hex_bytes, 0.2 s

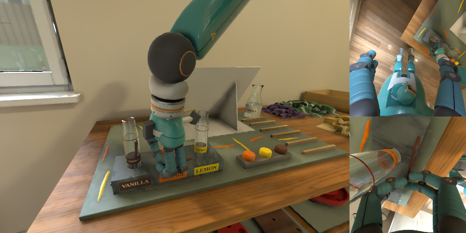R -28 227 262, -10 98 15, 58 18 -79, 0, tips 0 -9 128, 12 10 130, -12 5 130. L -223 -136 153, -1 100 0, 70 0 72, 126, tips 0 75 145, 12 -74 147, -12 -74 147. Base. Head -46 21. Camera 292, 0 36 93, 100 0 0

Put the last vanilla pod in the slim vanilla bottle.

7DE80D79E7F57AC7F2FFF8008008008007F4804800800800800800800800800800000800800800800800800800800800800800800800800
